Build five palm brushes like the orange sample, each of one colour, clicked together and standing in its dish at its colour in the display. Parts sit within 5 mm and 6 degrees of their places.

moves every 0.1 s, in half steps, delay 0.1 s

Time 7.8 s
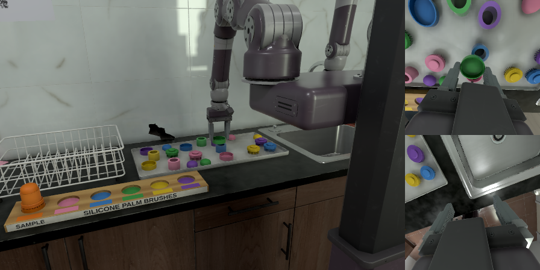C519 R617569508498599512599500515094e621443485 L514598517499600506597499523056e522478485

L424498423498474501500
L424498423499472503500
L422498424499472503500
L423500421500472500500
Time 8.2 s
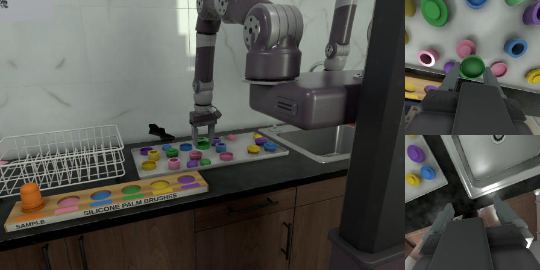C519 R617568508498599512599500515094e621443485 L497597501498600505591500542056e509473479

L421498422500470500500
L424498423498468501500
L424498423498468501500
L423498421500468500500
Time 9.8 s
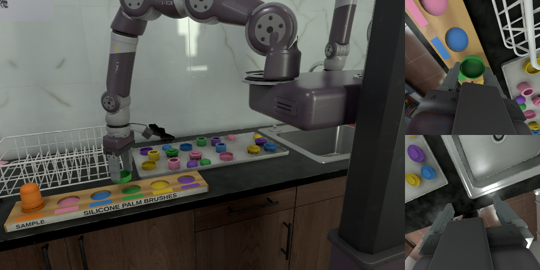C519 R617568508498599512599500515094e621443485 L436598440495600502529500596056e465476431

L501508497500498500500
hold
hold
hold
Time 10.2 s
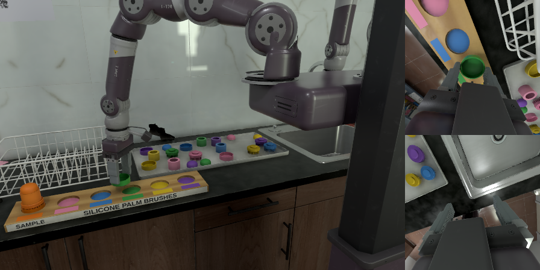C519 R617568508498599512599500515094e621443485 L435600440495600502529500596056e465478430

hold
hold
L505498502
hold
hold
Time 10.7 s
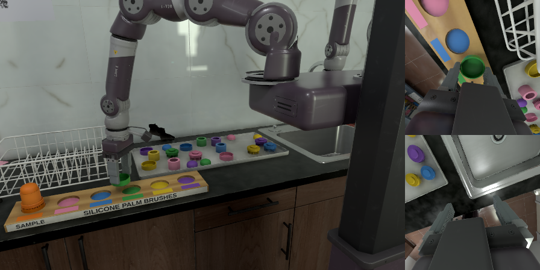C519 R617568508498599512599500515094e621443485 L435600440495600502528500596056e465478431

hold
L512498498500502500500
L523502498
L529506498500502500500
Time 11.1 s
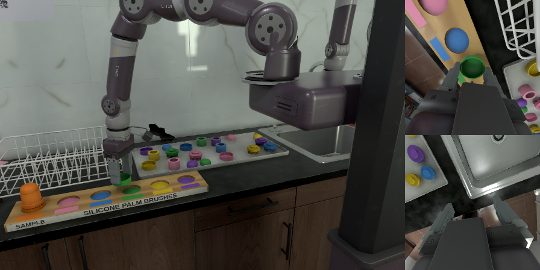C519 R617568508498599512599500515094e621443485 L436600440495600502529500596056e465478431

L529510498500504500500
L525512498
L518516498
L510518499
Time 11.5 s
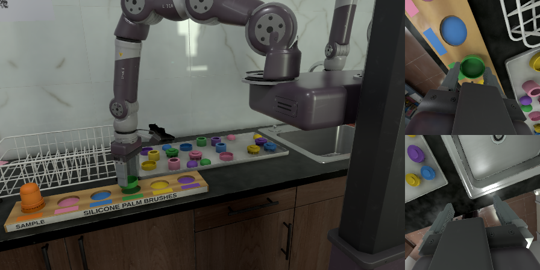C519 R617568508498599512599500515094e621443485 L442603440495600502531500595056e465479432

L504518499
L502516499
L502512499
L502508499
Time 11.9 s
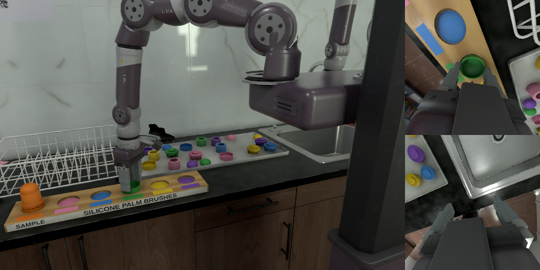C519 R617568508498599512599500515094e621443485 L443608440495600502531500595056e465483432

L502506499
L502504499
hold
hold
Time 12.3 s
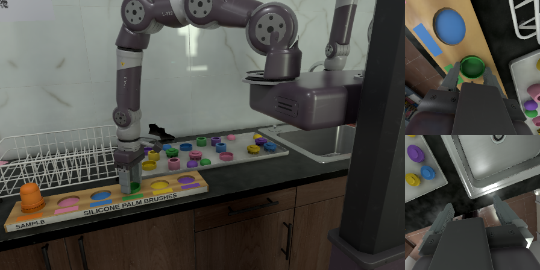C519 R617568508498599512599500515094e621443485 L443609440495600502531500595056e464484432

L500498500
hold
hold
hold
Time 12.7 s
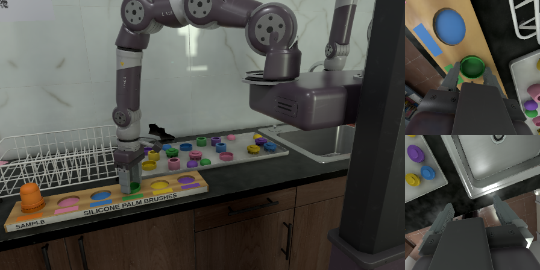C519 R617568508498599512599500515094e621443485 L443609440495600502531500595056e464484432

L502498499
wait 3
L502498499500500500515
hold
hold
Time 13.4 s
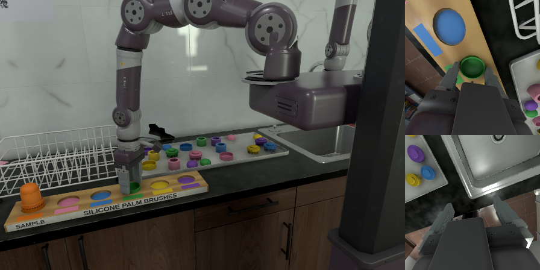C519 R617568508498599512599500515094e621443485 L443609440495600501531500595071e464484432

hold
hold
L504488501
L506472504501502502500
L514462529501510502500
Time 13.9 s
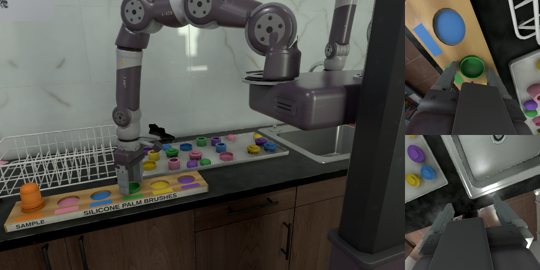C519 R617568508498599512599500515094e621443485 L443608440495600502531500595071e465483433

L526460563501520502500
L536466585501526502500
L540476594501528502500
L538482597503528503500
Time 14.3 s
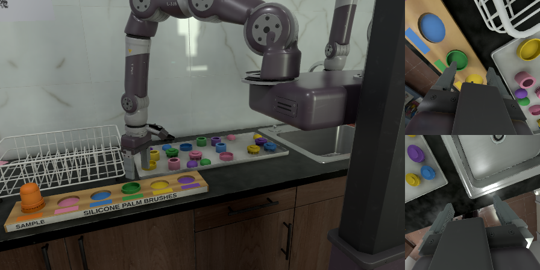C519 R617568508498599512599500514094e621443485 L449600455494600503546500589071e472475445

L538484597503530503500
L540486596503528501500
L541488598503528501500
L539490599503526501500
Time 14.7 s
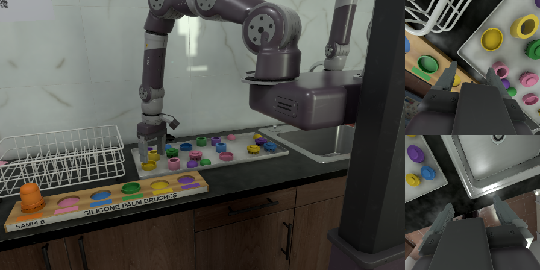C519 R617568508498599512599500515094e621443485 L456597474493600505561501579071e479474455

L539492599503526501500
L541496598504524501500
L539498599505524502500
L538500597505522502500
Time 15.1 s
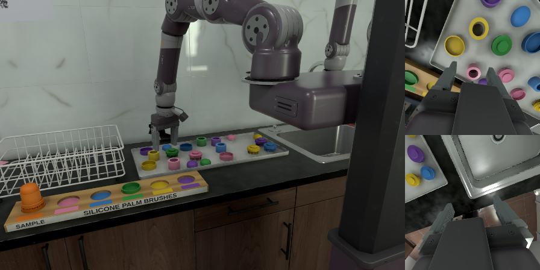C519 R617568508498599512599500515094e621443485 L464596495493599508576500565071e489475466

L538502597504520501500
L539504599504520501500
L539506599504520501500
L536510591504518501500
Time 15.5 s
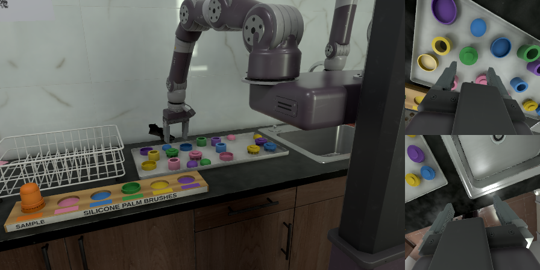C519 R617568508498599512599500515094e621443485 L473597520493599511586500551071e500485477

L533516582504514501500
L524520557503510501500
L511520526
L503516508503502501500
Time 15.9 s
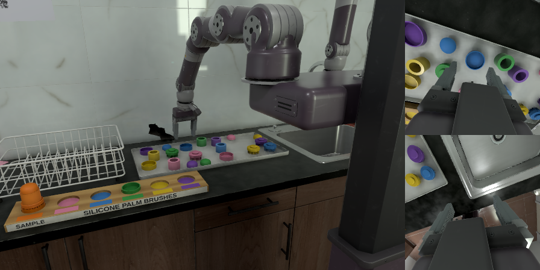C519 R617568509498599512599500515094e621443485 L479600534494599513590500543071e504494481

L500510500
L499504498
L499500498502500499500
hold
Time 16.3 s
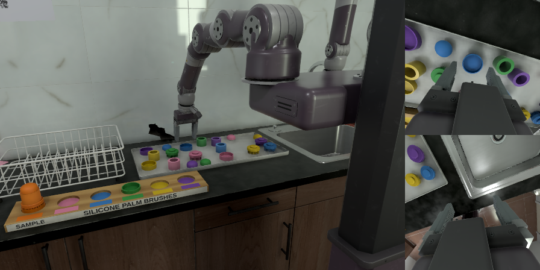C519 R617568508498599512599500515094e621443485 L480603536493599514591500542071e505498481

hold
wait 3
L501498496
hold
hold
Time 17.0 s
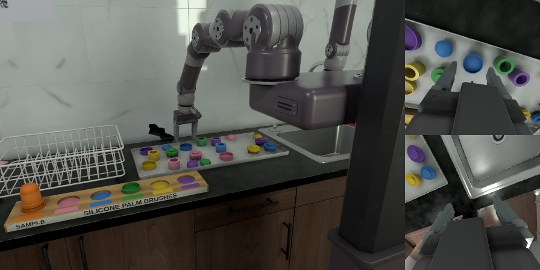C519 R617568508498599512599500515094e621443485 L479603535493599514591500542071e504497481

L500502500
L501514502
L502526506
L501530504
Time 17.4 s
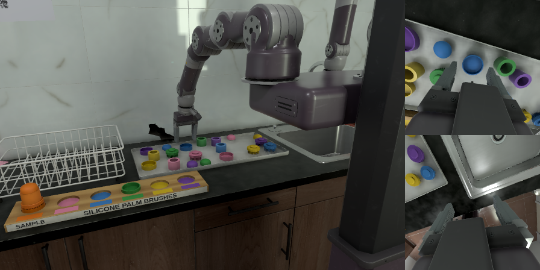C519 R617568508498599512599500515094e621443485 L479605536494599514591500542071e504500481

L500530500
L499520498
L499508498
hold
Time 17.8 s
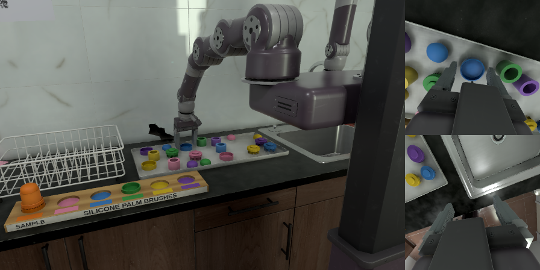C519 R617568508498599512599500515094e621443485 L479611536494599514591500542071e505508480

hold
L502498499500500500482
hold
L501498497
